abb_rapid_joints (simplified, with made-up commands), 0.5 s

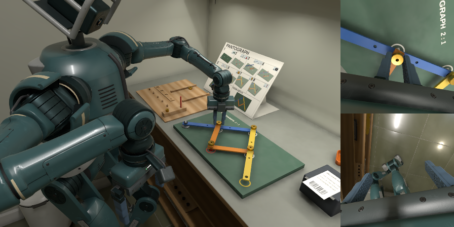R joints 127 81 -115 132 -77 95 -106, 311 -312 231, -1 0 -100, -38 -92 0, 110. L joints 78 57 -92 101 81 -79 144, 454 288 64, 0 0 -100, 99 16 0, 24. Torso joints 399. Base. Camera 466 -663 676, -20 83 -52, 97 22 -3
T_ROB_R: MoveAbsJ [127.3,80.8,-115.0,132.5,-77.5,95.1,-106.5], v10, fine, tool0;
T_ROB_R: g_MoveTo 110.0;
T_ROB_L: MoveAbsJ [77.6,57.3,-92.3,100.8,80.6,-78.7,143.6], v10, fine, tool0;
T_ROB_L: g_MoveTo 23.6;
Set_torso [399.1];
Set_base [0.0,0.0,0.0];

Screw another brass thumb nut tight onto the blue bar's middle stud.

T_ROB_R: MoveAbsJ [127.3,80.7,-115.0,132.4,-77.5,95.1,-106.5], v10, fine, tool0;
T_ROB_L: MoveAbsJ [79.0,57.2,-94.4,100.4,81.7,-77.6,76.1], v20, fine, tool0;
T_ROB_L: g_MoveTo 0.0;
Set_base [-0.1,-0.1,0.0];
